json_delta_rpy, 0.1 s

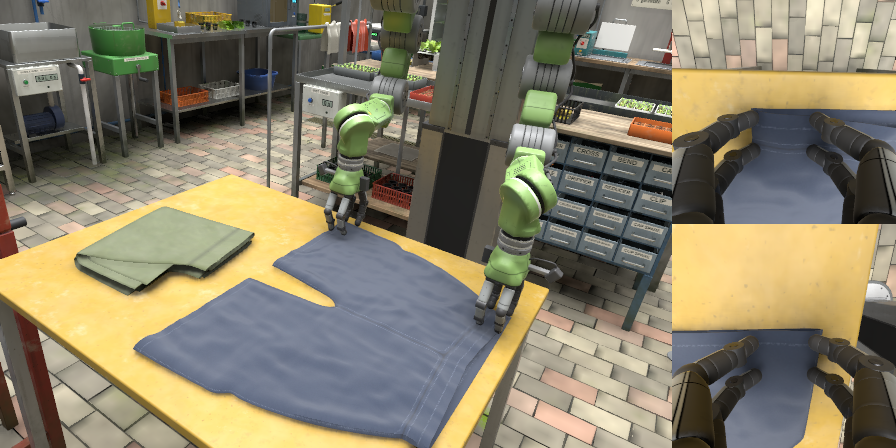R 327 -138 24, 0 0 -100, -100 0 0, 47, tips 18 -32 147, 18 31 146, -18 31 146, -18 -32 146. L 443 287 17, 0 0 -100, 100 -1 0, 48, tips 18 32 147, 18 -32 146, -18 -32 146, -18 32 146. Base. Camera 1296 437 593, -76 -47 -45, -56 83 7

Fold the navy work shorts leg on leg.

{"right": {"position": {"x": 0.4, "y": 0.1, "z": -1.0}, "grip": 0.38}, "left": {"position": {"x": -0.7, "y": 0.6, "z": -0.3}}}
